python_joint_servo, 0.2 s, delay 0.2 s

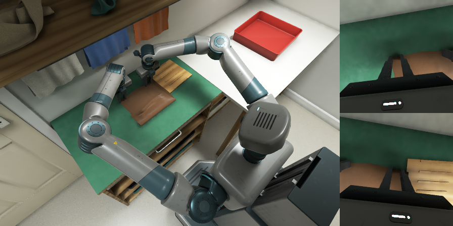R joints 109 13 -108 73 103 -77 57, 739 -47 15, 18 0 -98, 0 -100 0, 27. L joints 112 22 -113 78 105 -74 52, 743 140 15, 18 0 -98, 0 -100 0, 28. Torso joints 457. Base. Camera 84 365 903, 39 -35 -85, -67 -74 0
right.servo_j([1.906, 0.228, -1.893, 1.271, 1.804, -1.347, 0.995])
right.gripper.move(0.027)
left.servo_j([1.953, 0.389, -1.975, 1.358, 1.829, -1.300, 0.899])
left.gripper.move(0.028)
torso.move(0.457)
base.move(0.000, 0.000, 0.000)

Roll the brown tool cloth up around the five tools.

right.servo_j([1.899, 0.222, -1.893, 1.265, 1.801, -1.345, 0.995])
right.gripper.move(0.018)
left.servo_j([1.944, 0.385, -1.971, 1.348, 1.834, -1.299, 0.894])
left.gripper.move(0.017)
